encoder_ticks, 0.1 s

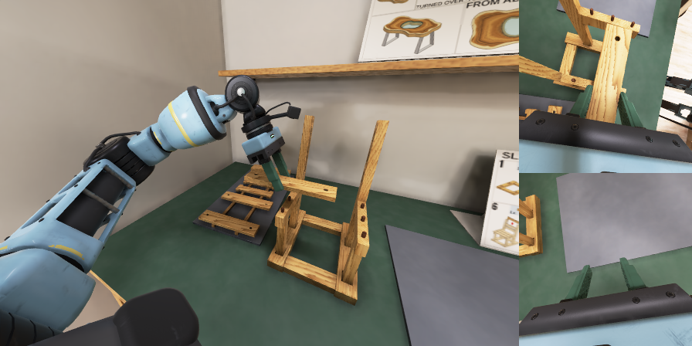R joints 104 57 -50 139 -108 96 57, 456 -214 150, 55 16 -82, 27 -96 -1, 52. L joints 134 61 -74 100 -65 91 -27, 507 274 235, 15 -44 -89, -95 -31 -1, 45. Torso joints 343. Base. Head 43 26. Camera 202 63 435, 66 61 -44, 68 -73 0
3231,2700,1478,3631,819,3139,2700,52,3572,2746,1207,3190,1306,3078,1744,45,343,0,0,2048,2538,2345

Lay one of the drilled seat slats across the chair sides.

3231,2700,1478,3631,819,3139,2700,52,3580,2690,1198,3222,1298,3044,1814,35,343,0,0,2048,2537,2344
